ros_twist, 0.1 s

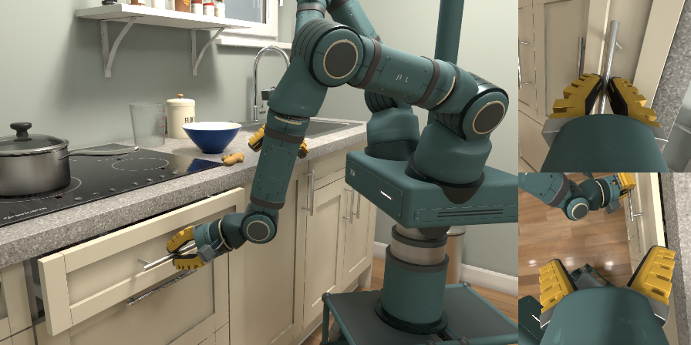R 439 51 227, 40 41 -82, 71 -70 0, 87. L 663 152 39, 84 -31 -44, 34 -33 88, 9. Camera 619 967 420, -15 -96 -25, -99 15 0

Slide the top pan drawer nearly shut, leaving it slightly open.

right_twist: {linear: {x: 0.000, y: 0.000, z: 0.000}, angular: {x: 0.00, y: 0.00, z: 0.00}}
right_gripper: {position: 0.087}
left_twist: {linear: {x: 0.031, y: -0.032, z: -0.009}, angular: {x: 0.00, y: 0.00, z: 0.00}}
left_gripper: {position: 0.004}
